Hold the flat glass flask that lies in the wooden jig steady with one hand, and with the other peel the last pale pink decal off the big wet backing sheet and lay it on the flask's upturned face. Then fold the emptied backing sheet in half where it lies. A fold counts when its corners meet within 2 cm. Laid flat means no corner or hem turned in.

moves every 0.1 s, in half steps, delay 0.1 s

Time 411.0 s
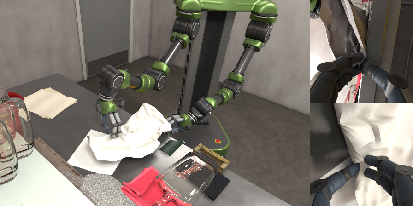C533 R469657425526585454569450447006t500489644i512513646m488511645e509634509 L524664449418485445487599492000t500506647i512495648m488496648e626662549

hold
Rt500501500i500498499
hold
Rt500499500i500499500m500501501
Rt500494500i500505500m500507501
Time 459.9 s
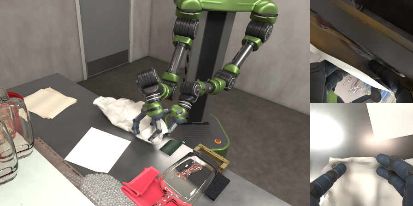C533 R501659428472590467413491549048t500467645i512532646m488532647e528656520 L513658442416537460554554436020t500519646i512482646m488482646e609643537

hold
hold
Rm500503500
hold
hold
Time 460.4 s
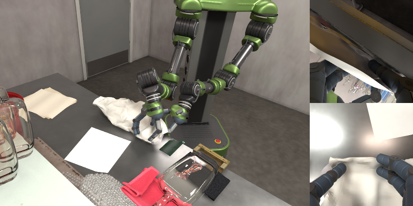C533 R501659428472590467413491549048t500467645i512532646m488532647e528656520 L513658442416537460554554436020t500519646i512482646m488482646e609643537

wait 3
R497502497
R494504494
R491504490
R489504487
R487504485m500503501
R486504483 L503506501502500499500
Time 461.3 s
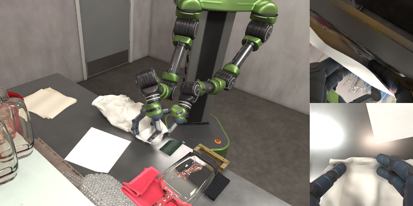C533 R500659427473590467413492549048t500467645i512532646m488531646e527655520 L513658442416537460554554436020t500519646i512482646m488482646e609642537

R487504485
R487504485
Rm500504501
hold
hold
